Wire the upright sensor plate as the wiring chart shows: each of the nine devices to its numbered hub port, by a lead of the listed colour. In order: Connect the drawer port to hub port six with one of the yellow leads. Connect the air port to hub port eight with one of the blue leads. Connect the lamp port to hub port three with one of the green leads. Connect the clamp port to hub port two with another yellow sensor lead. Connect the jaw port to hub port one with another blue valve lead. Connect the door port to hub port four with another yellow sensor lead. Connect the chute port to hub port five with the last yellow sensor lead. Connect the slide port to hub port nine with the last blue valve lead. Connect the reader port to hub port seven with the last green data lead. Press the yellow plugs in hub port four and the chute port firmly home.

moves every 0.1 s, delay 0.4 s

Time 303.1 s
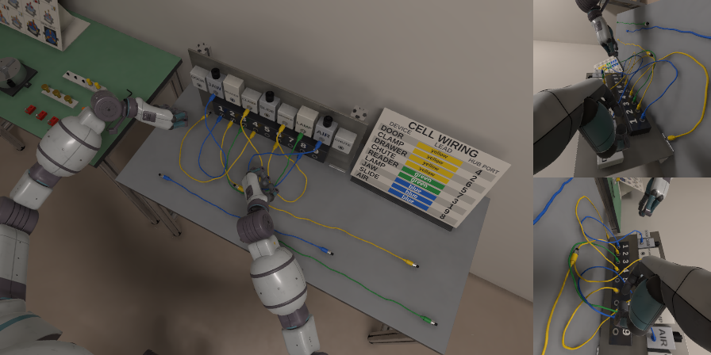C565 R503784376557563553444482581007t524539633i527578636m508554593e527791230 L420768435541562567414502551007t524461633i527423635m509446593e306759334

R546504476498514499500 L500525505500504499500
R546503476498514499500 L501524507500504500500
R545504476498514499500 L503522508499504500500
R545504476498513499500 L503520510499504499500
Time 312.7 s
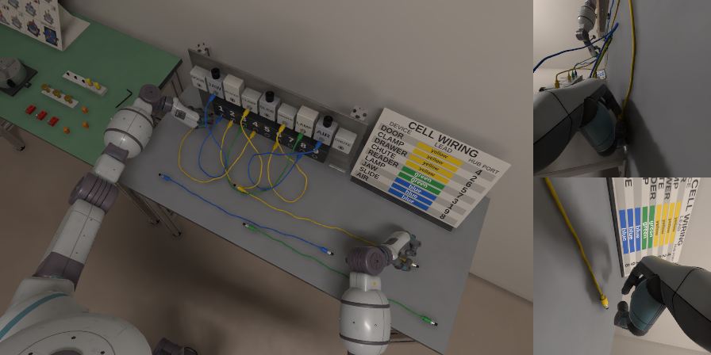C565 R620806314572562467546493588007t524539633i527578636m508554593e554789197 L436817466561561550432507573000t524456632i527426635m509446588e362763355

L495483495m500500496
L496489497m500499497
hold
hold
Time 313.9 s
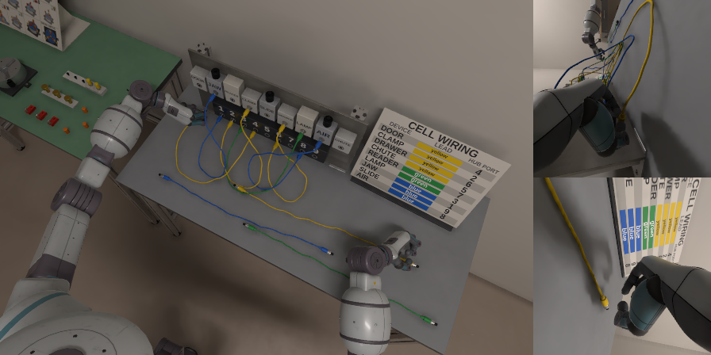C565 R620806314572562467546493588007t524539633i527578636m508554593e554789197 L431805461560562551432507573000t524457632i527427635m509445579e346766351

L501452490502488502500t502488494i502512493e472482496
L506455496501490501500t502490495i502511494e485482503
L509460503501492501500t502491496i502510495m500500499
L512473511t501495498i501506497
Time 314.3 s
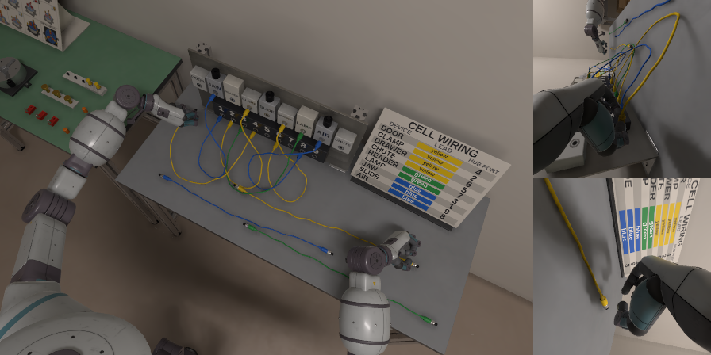C565 R620805314572562467546493588007t524539633i527578636m508554593e554789197 L425789452550562560422504562000t524456632i528427635m509444579e326767343

L513482517t501496498i501505497
L512494517500500499500t501495498i501506497
L510498514i501505497
L505500508
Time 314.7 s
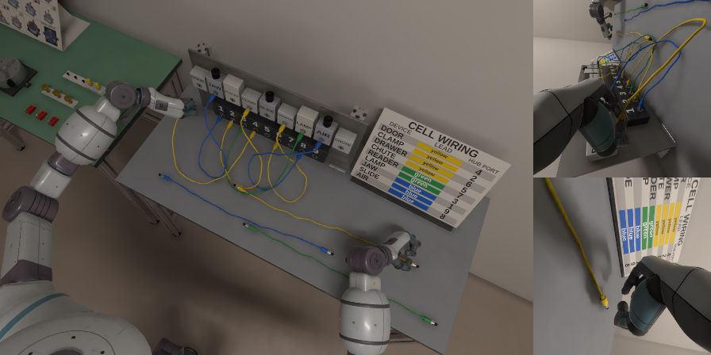C565 R620806314572562467546493588007t524539633i527578636m508554593e554789197 L427769451538562569412500548001t524456632i527427635m509444578e320759345

hold
hold
hold
hold
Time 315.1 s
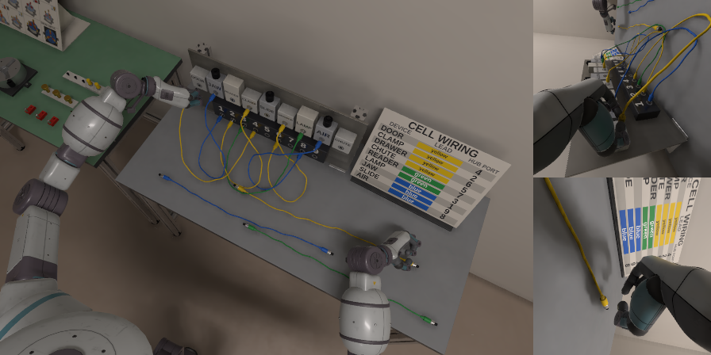C565 R620806314572562467546493588007t524539633i527578636m508554593e554789197 L432766457538562569412501548001t524457632i527427635m509444578e327758349

hold
hold
L500500501
hold
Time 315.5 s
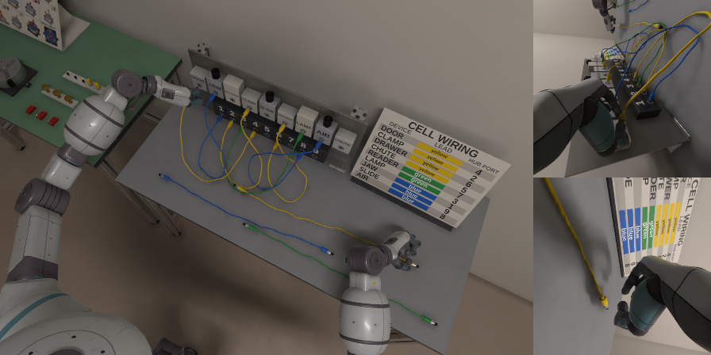C565 R620806314572562467546493588007t524539633i527578636m508554593e554789197 L432766458538562569412500548001t524457632i527427635m509444578e327758348

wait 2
L501500502
L502500505
L503500505
L502500504
L502500503
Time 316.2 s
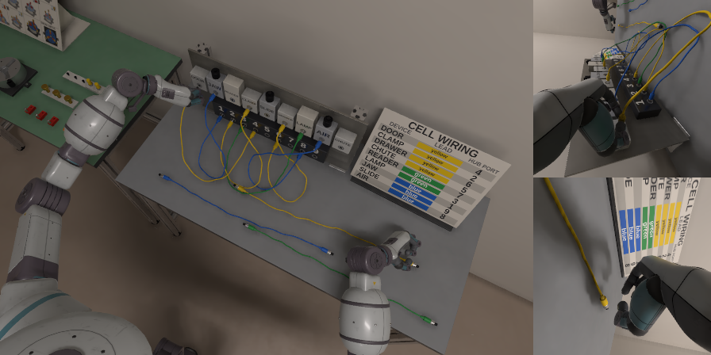C565 R620806314572562467546493588007t524539633i527578636m508554593e554789197 L432766458538562569412501548001t524457632i527427635m509444578e327758349

L501500502
L501500502
L501500502
Li501506497m500500501
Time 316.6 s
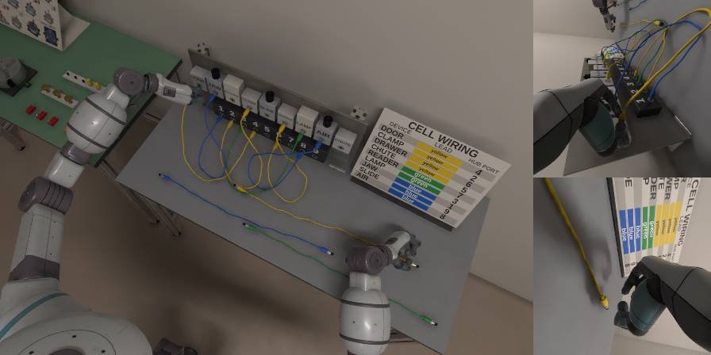C565 R620806314572562467546493588007t524539633i527578636m508554593e554789197 L433766460538562569412501548001t524457632i527427635m509444578e329758350

Lt501494498i501508497
Lt501492497i501509496
Lt501491497i501510495
Lt502488495i502513493
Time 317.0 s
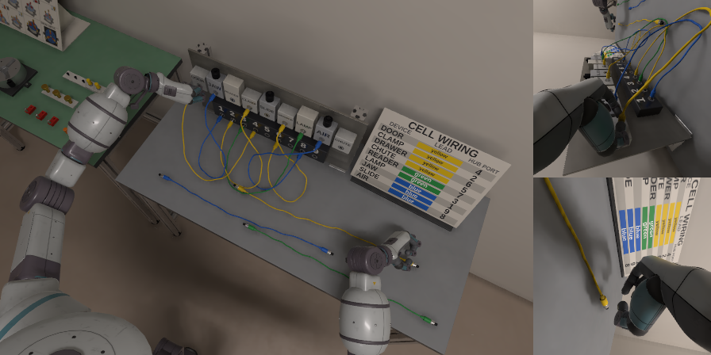C565 R620806314572562467546493588007t524539633i527578636m508554593e554789197 L433766460538562569412501548001t524457632i528427635m509444578e330758350

L501501502t502486494i503515492
L501501503t502485493
L501501503
L501502503i502516491
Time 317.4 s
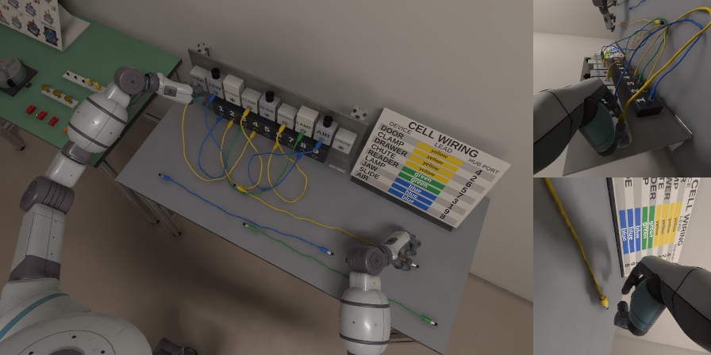C565 R620806314572562467546493588007t524539633i527578636m508554593e554789197 L433766460538562569412500548001t524457633i527427635m509444579e330758350

L502502503
L502502503
L502502504
hold
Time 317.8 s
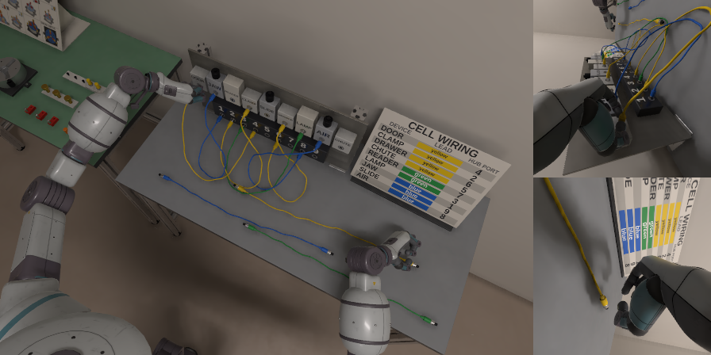C565 R620805314572562467546493588007t524539633i527578636m508554593e554789197 L433766461538561569412501548000t525456632i529427635m509444579e331758350

L502503504
L503503506
L504503507
L504503508
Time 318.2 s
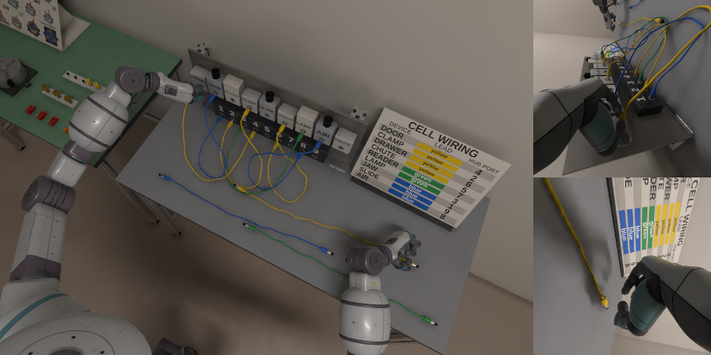C565 R620805314572562467546493588007t524539633i527578636m508554593e554789197 L434766461538561569412501548000t525456632i529427635m509444579e331758351

L505503509
L505503509
L504503507
L503503507
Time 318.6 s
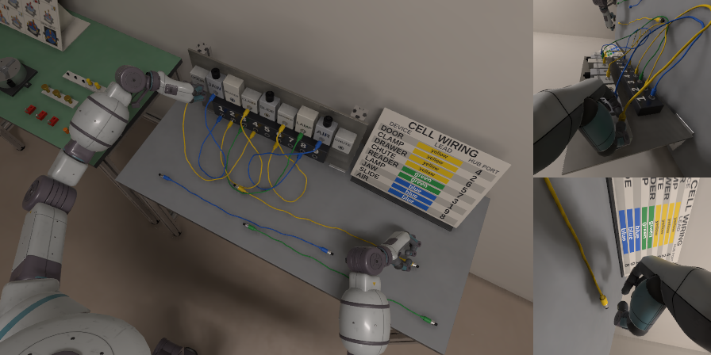C565 R620805314572562467546493588007t524539633i527578636m508554593e554789197 L434766462538561569412501548000t525456632i529427635m509444579e332758351

hold
hold
L500502502
L498502498
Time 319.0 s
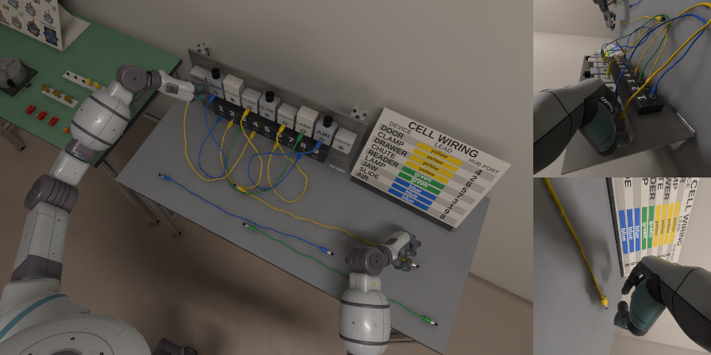C565 R620805314572562467546493588007t524539633i527578636m508554593e554789197 L435766463538562569412501548000t525456632i529427635m509444579e334757352

L499502498
L499501498
hold
hold
R504511497
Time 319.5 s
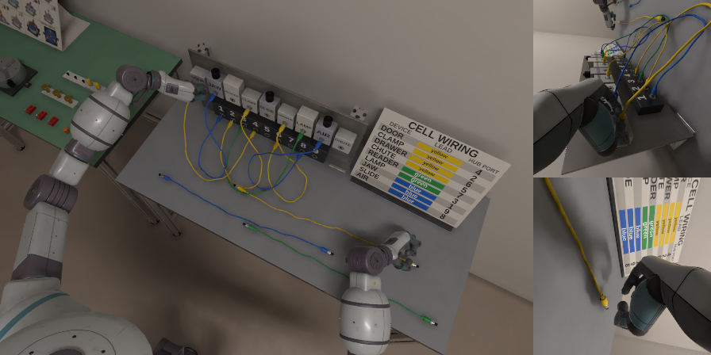C565 R620806314572562467546493588007t524539633i527578636m508554593e554789197 L435766463538561569412501548000t524456633i529427635m509444579e333758351

R507521495500501500500
R508523494
R507518495
R505513497
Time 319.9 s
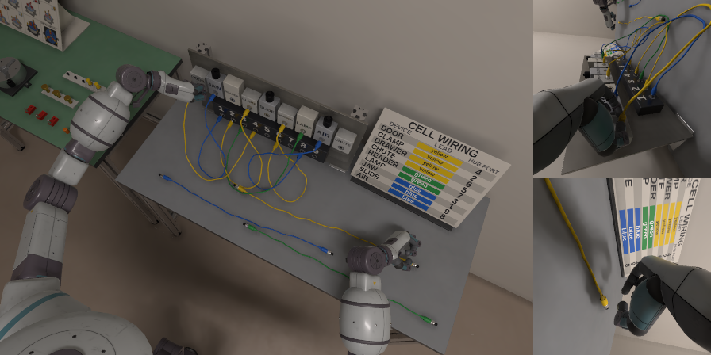C565 R621807314572562467546493588007t524539633i527578636m508554593e554789197 L434766462538562569412501548000t524456633i529427635m509444579e332758351

R502510499
R499508500
R499508499
hold
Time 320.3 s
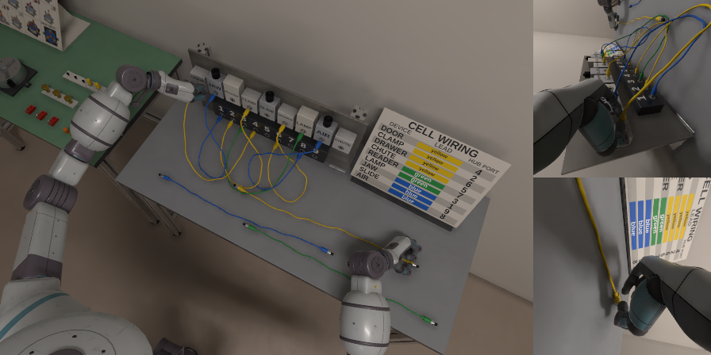C565 R624815312571562466547493588007t524539633i527578636m508554593e552791195 L434766462538562569412501548000t524456633i529427635m509444579e332758351

hold
Rt501503501i500496500
Rt501504501i500495500 Lt503484492i501515491
hold
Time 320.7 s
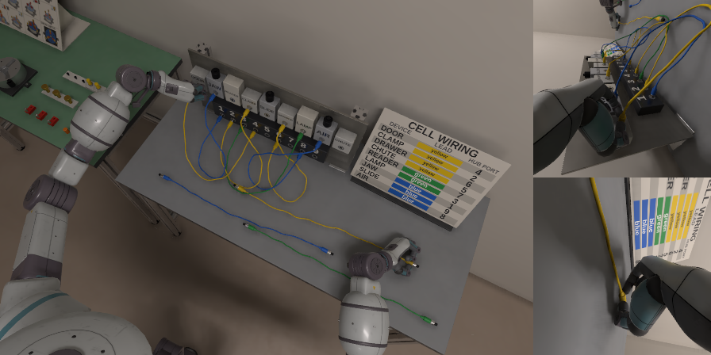C565 R624817312571561467547493588007t523539633i526578635m508554593e551792195 L434766462538562569412501548000t524456633i529427635m509444579e332758351

Rt501504500i501494500
Rt501499500
Rt501501498i501497498m500500499
Rt501506496i501493495m500500497
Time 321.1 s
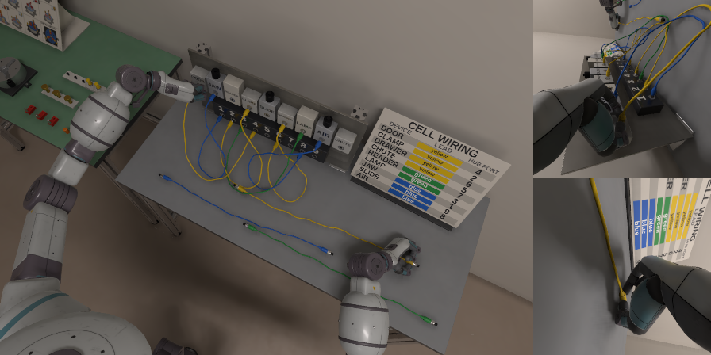C565 R624817312571562467547493588003t523542633i526575636m508554593e551792195 L434766462538562569412501548000t523456633i527427636m509444579e332758351

R500505499t502512494i502489493m500499496
R499501500t502512495i502488494m500500496
R497495501t502512495m500500496
R496488502m500500496
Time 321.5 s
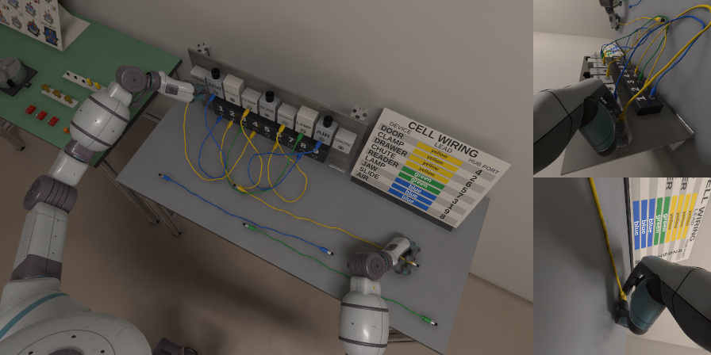C565 R624817312571562467547492588002t524542633i527574636m508554593e551792195 L434766462538562569412501548000t523456633i527427636m509444579e332758351

R495482503t501508496i501491496m500500496 Lt504486493i503514492
R494480503t501504498i501495498m500500496 Lt503490495i502510494m500500499
R494480503m500500496e505494503 Lt503492497i502508496
R495484502m500500496 Lt503491496i502510495
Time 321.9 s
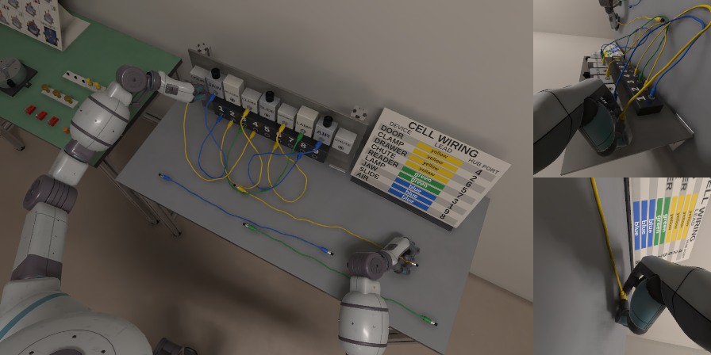C565 R623816312571562467547493588000t524543632i527573635m508554587e551792195 L434766462538562569412500548000t523456633i527427636m509444579e332758351

Rm500500497 Lt502493497i501507496
Rt501505498i501494498m500501497 Lt502492496i501509495
Li501508496
Lt502493497
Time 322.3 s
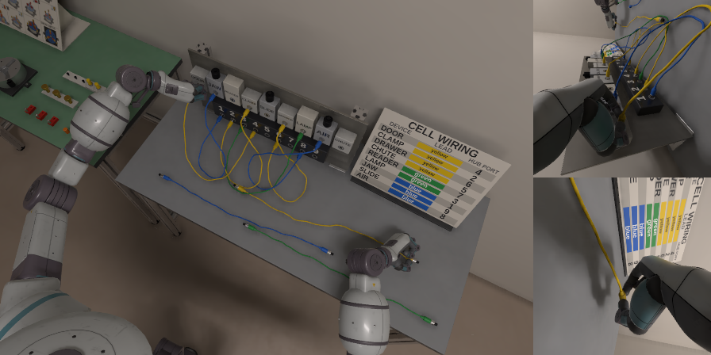C565 R621807314572561467547493588000t524543632i527573635m508554582e553789197 L434766462538562569412500548000t524456633i527427636m509444578e332758351

Lt501497498i501504498
Lt500499500i500501500
R501500499 L497497495t500501500i500499500
R505500497 L492491486
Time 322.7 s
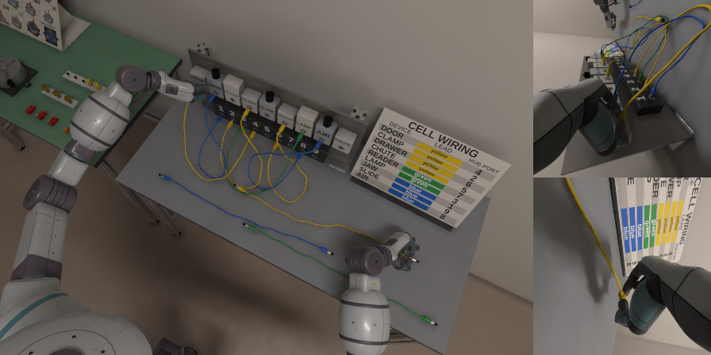C565 R620807314571562467547493588001t524543632i527573635m508555579e553790197 L434766462538562569412500548001t524456633i527427636m509444578e332758351

R508499495 L487487475t500501499i500499499e471496489
R510499493 L483485465t500502500i499498500m500501502
R512500492 L482488457500498500500t500503500i499497500m500501507
R514501492 L482492453500495499500t501503501
R515500492 L484497450499492499500m500500507
